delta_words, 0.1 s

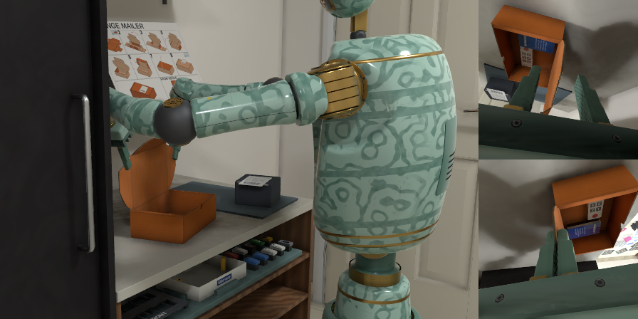R -195 373 1812, -12 87 -47, 95 -3 -30, 2. L -298 329 1489, 17 87 45, -95 2 32, 44. Base. Camera 544, 0 21 98, 100 -1 0

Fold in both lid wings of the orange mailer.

R near 1 tipaway 0 close 2 L left 1 down 2 away 1 tipaway 0 B500500500
